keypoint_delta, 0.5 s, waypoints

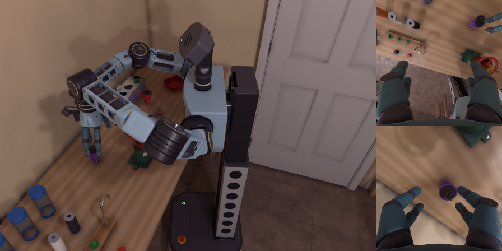R -418 904 950, 1 100 1, 41 1 -91, 65, tips 19 -41 131, 19 41 131, -19 41 131, -19 -41 131. L -297 695 704, 0 100 0, 3 0 100, 112, tips 19 66 131, 19 -66 131, -19 -66 131, -19 66 131. Base. Camera 1890, 0 67 74, 100 -1 0

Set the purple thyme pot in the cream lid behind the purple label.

R493523468510501506483499487t500500500i500500500m500500500r500500500 L500500500 B500500500
